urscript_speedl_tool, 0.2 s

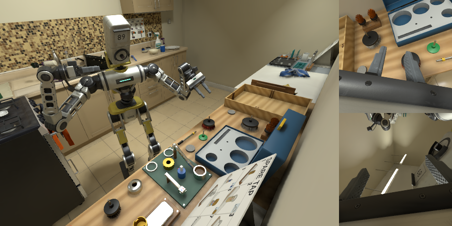R -381 221 783, 87 7 49, -49 21 85, 110. L 187 421 831, 56 55 -62, -82 44 -36, 35. Base. Camera 622, -3 55 84, 100 6 0

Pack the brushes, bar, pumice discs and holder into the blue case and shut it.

speedl(in_tool([0.000, 0.000, 0.000, 0.00, 0.00, 0.00]), a=5) # right
rq_move(0) # right
speedl(in_tool([-0.008, 0.059, 0.097, -0.24, -0.73, -0.84]), a=5) # left
rq_move(174) # left
set_base([0.000, 0.000, 0.00])
